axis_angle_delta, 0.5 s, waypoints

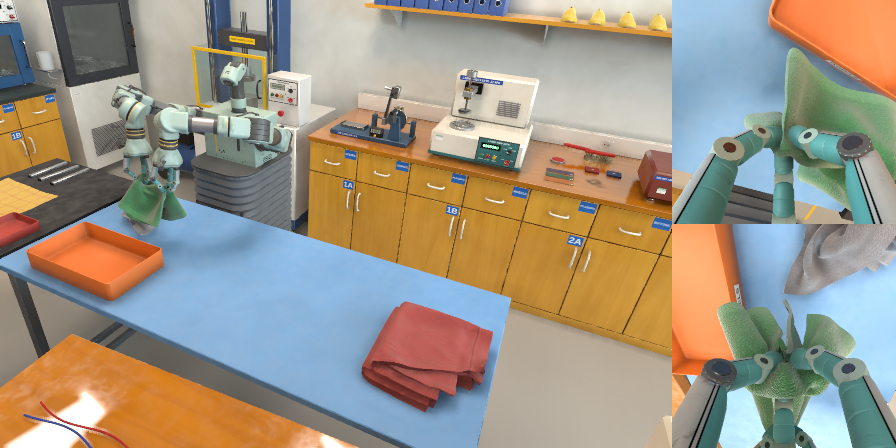R 570 -24 229, 13 8 -99, -86 51 -7, 10, tips 0 -9 145, 12 7 146, -14 8 145. L 574 98 227, 12 -9 -99, 85 -51 15, 6, tips 0 13 145, 7 -3 146, -11 -7 145. Base. Camera 1618 1227 940, -79 -36 -50, -45 89 5

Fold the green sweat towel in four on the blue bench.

right position: 4.5 -2.5 -4.0; rotation: 0.14 -0.98 0.16 6.3; gripper: 3.3; thumb: 0.0 2.9 -2.1; index: -3.7 -2.2 -3.5; middle: 3.5 -2.0 -3.0
left position: 4.3 -2.4 -4.1; rotation: -0.14 -0.98 0.15 6.3; gripper: 3.5; thumb: 0.0 -2.9 -2.0; index: -3.7 2.1 -3.8; middle: 3.3 1.9 -3.2
base: 0.0 0.0 0.0
